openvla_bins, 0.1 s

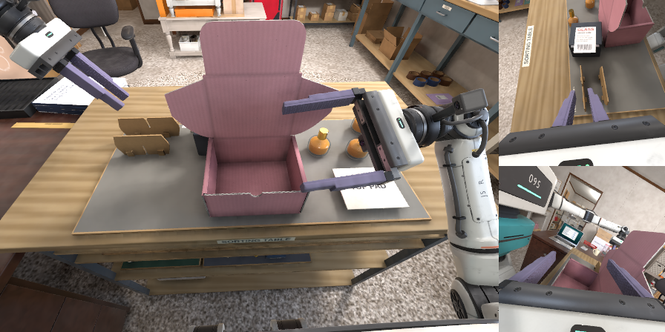R 79 -35 332, -99 15 -3, -15 -93 32, 128. L -314 -162 502, 52 49 69, 8 78 -62, 30. Base. Head -3 50. Camera 414, 0 -64 -77

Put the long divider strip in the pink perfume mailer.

128 128 128 128 128 128 255 129 131 131 127 128 131 60 128 128 128 128 128
